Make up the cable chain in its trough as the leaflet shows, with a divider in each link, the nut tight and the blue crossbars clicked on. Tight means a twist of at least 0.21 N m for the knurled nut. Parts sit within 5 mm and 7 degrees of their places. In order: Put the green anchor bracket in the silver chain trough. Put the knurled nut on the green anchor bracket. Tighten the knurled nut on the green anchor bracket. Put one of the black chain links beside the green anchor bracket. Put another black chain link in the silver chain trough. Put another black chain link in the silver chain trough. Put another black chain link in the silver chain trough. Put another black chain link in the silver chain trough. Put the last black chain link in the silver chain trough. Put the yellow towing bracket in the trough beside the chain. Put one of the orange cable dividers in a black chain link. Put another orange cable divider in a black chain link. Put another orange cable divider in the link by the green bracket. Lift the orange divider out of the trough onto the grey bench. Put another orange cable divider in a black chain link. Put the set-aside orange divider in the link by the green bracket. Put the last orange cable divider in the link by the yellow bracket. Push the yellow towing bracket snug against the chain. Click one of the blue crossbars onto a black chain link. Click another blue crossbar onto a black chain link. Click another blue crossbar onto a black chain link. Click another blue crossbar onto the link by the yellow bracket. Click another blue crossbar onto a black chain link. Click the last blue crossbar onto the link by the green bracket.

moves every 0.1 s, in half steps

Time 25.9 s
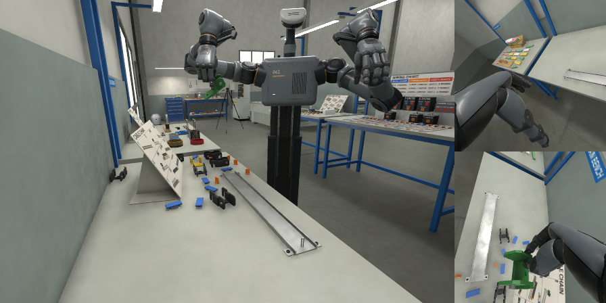C514 R483495469502593537476536410000t517536623i524554625m506545564r486542556e457466558 L611495443500600500519500598096t517513622i529394623m506393625r482393621e669514498

B558500500
B561500501
B564500501
B565500501
B565500500
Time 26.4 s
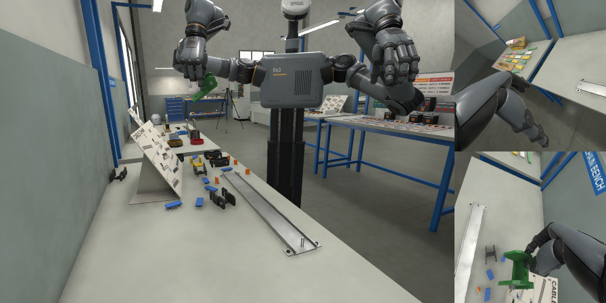C514 R477496434502593537477536410000t517536623i524554625m506545564r486542556e451466524 L605495408500600500519500598096t517513622i529394623m506393625r482393621e663514465

B564500500
B562500500
B558500501
B554500501
B549500500
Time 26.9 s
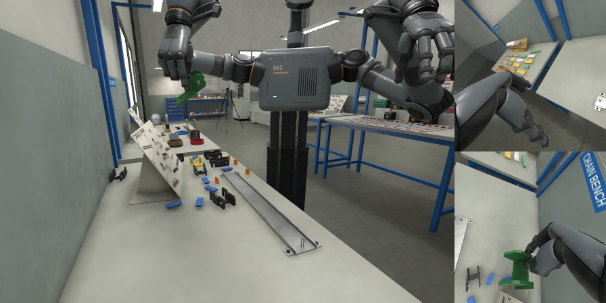C514 R471496402502593537477536410000t517536623i524554625m506545564r486542556e445466491 L599495376500600500518500598096t517513622i529394623m506393625r482393621e657514432

B543500500
B536500500
B529500500
B521500500
B513500500
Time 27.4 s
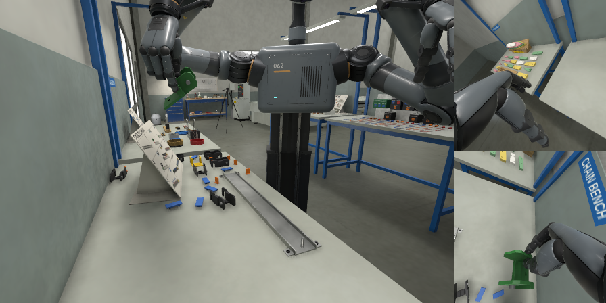C514 R468496385502593537477536410000t517536623i524554625m506545564r486542556e442466472 L596495359500600500518500598096t517513622i529394623m506393625r482393621e654514414

B505500498
B500500488
B499500470
R496498505 L496498505 B500500453
B500500446
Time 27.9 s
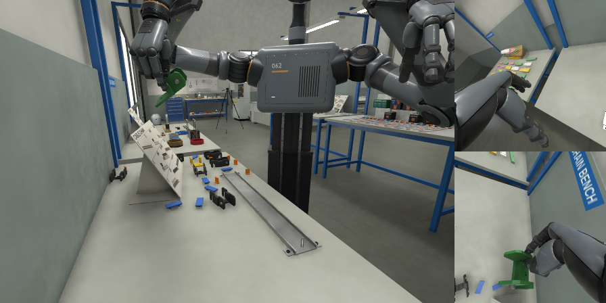C514 R458495396505593536468536412000t517536623i524554625m506545564r486542556e440466481 L582495358500600500528500596096t517513622i529394623m506393625r482393621e647514406

B500500451
R498500501 B500500465
B500500485
R511496498 L512500499
hold
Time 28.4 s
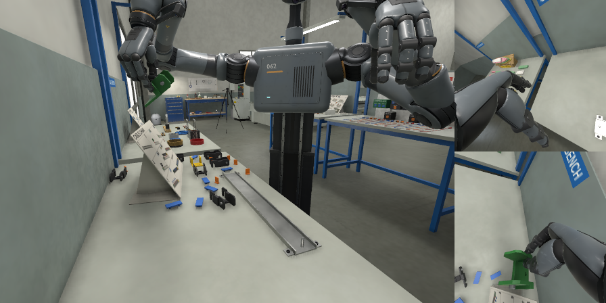C514 R449495407509593536460536416000t517536623i524554625m506545564r486542556e439466496 L570495357500600500536500593096t517513622i529394623m506393625r482393621e636514398

hold
hold
hold
hold
hold
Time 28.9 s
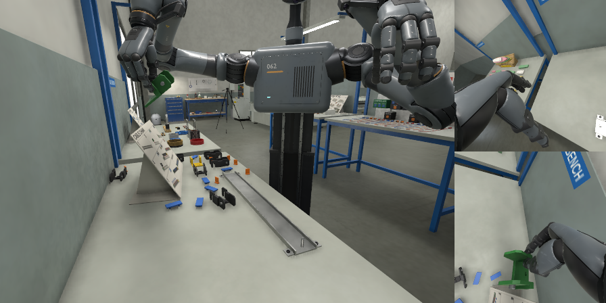C514 R449496406508593536461536415000t517536623i524554625m506545564r486542556e439466495 L570495357500600500536500593096t517513622i529394623m506393625r482393621e637514399

R504498499t506522491i498478489
hold
hold
R500498500500498500500
R507498500500494500500
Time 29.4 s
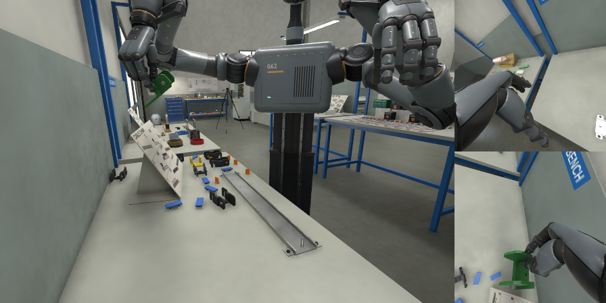C514 R449495406508593536462536415000t516536623i524554625m506545564r486542556e439466495 L570495357500600500536500593096t517513622i529394623m506393625r482393621e636514399

R534518496500472500500
R566544491500450500500
R586564488498438501500
R591572484495434503500
R594574485492436503500
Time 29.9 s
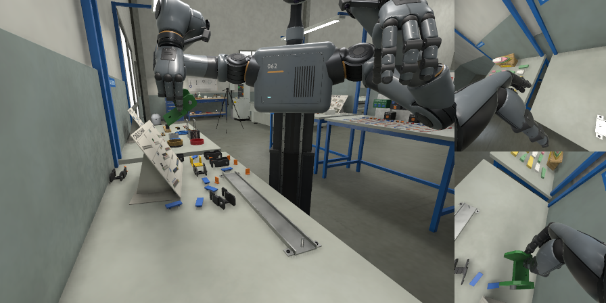C514 R468510402488594533508534406000t516536623i524554625m506545564r486542556e438472492 L570495357500600500536500593096t517513622i529394623m506393625r482393621e636514399

R596574485489438505500
R595574484486442505500
R598574484483444504500
R596572485482444502500
R595572486479446502500e509548474
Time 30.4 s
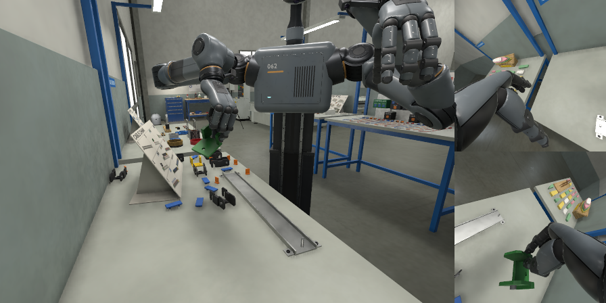C514 R494531397473596509557523421000t516536623i524554625m506545564r486542556e439485483 L570495357500600500536500593096t517513622i529394623m506393625r482393621e636514399

R595572486477448499500
R592572486476448497500
R590572487478450496500
R590574490477454494500
R589574488474456491500
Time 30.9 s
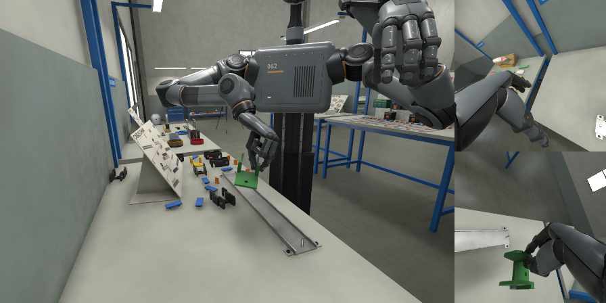C514 R520551392480595476588507453000t516536623i524554625m506545564r486542556e444501476 L570495357500600500536500593096t517513622i529394623m506393625r482393621e636514399

R588576491475456488500
R585580493478456486500
R580582494479458483500
R576584494480464482500
R565586497484468484500
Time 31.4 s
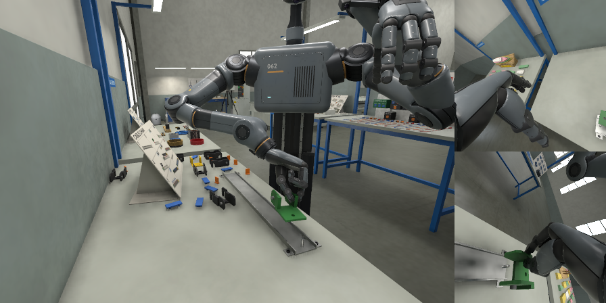C514 R544574390508589455599487491000t516536623i524554625m506545564r486542556e453516472 L570495357500600500536500593096t517513622i529394623m506393625r482393621e636514399

R543568500490478490500
R519544499494490495500
R504522499
R499508503
hold
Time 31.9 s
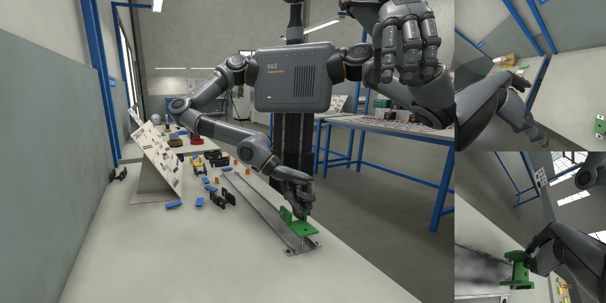C514 R548582390515587453598483499000t516536623i524554625m506545564r486542556e456519469 L570495357500600500536500593096t517513622i529394623m506393625r482393621e636514399

hold
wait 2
R499500498
hold
hold
R500500500
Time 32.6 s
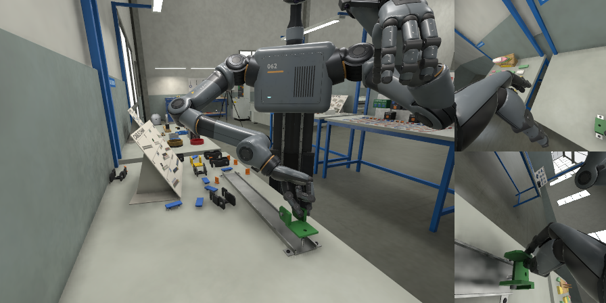C514 R548582389515587453598483499000t516536623i524554625m506545564r486542556e456518469 L570495357500600500536500593096t517513622i529394623m506393625r482393621e636514399

R498504501502500499500
R496508501
R496508501502500499500
R495508503503500498500
R497510502
